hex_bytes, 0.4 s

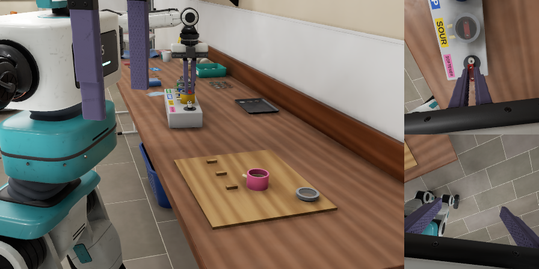R -102 139 515, 0 100 0, -23 0 -97, 128. L -41 392 1515, 0 100 -2, 99 0 14, 11. Base. Camera 531, 0 35 94, 100 -1 0

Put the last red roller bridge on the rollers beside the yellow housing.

80080080080080080000081780582F800800800F32800800800
